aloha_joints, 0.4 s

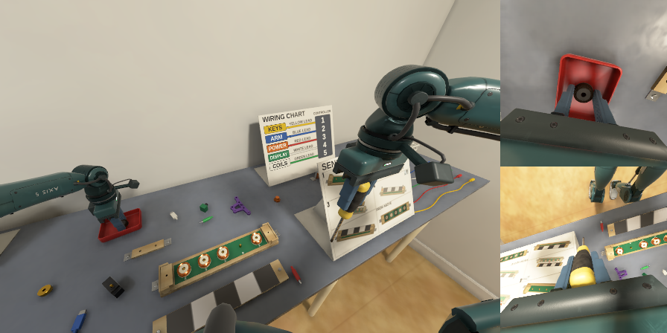R joints 127 66 -105 127 -66 96 -132, 330 -252 266, 1 1 -100, -23 97 1, 29. L joints 88 47 -111 64 -81 69 -53, 550 388 20, 0 1 -100, -93 -36 0, 35. Torso joints 422. Base. Head -8 34. Camera 117 -12 518, 82 -11 -56, -14 -99 0
[1.536, 0.819, -1.943, 1.116, -1.418, 1.212, -0.927, 0.32, 2.225, 1.152, -1.828, 2.223, -1.160, 1.674, -2.309, 0.26, 0.422, 0.000, 0.000, 0.000, -0.138, 0.600]

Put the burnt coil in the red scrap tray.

[1.533, 0.817, -1.942, 1.114, -1.419, 1.208, -0.927, 0.45, 2.225, 1.151, -1.827, 2.222, -1.160, 1.674, -2.309, 0.00, 0.422, 0.000, 0.000, 0.000, -0.137, 0.599]
